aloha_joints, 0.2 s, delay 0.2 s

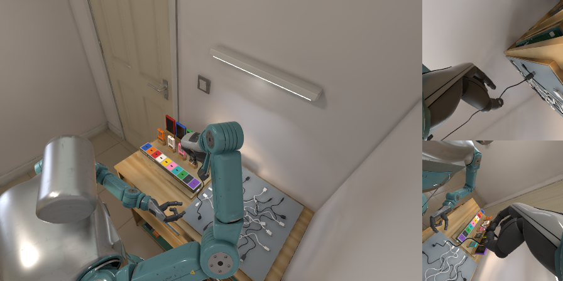R joints 121 27 -47 77 114 -105 -36, 444 -115 1313, 29 6 -96, -21 98 0, 0, tips 19 36 106, 21 53 108, 7 46 62. L joints 32 29 -70 127 -24 -29 -36, 415 -64 931, 95 -31 -4, 31 95 0, 16, tips 15 -25 124, 15 -68 125, 6 -43 74. Torso joints 260. Base. Camera 161 -456 1843, 49 50 -71, 77 -63 9
[0.557, 0.503, -1.219, 2.220, -0.417, -0.503, -0.627, 0.16, 0.015, -0.025, 0.124, 0.015, -0.068, 0.125, 0.006, -0.043, 0.074, 2.104, 0.469, -0.820, 1.349, 1.995, -1.826, -0.634, 0.00, 0.019, 0.036, 0.106, 0.021, 0.053, 0.108, 0.007, 0.046, 0.062, 0.260, 0.000, 0.000, 0.000]

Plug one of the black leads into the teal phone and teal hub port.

[0.557, 0.503, -1.219, 2.220, -0.417, -0.503, -0.627, 0.16, 0.015, -0.025, 0.124, 0.015, -0.068, 0.125, 0.006, -0.043, 0.074, 2.104, 0.469, -0.820, 1.349, 1.995, -1.826, -0.634, 0.01, 0.021, 0.046, 0.101, 0.021, 0.042, 0.100, 0.007, 0.046, 0.062, 0.260, 0.000, 0.000, 0.000]
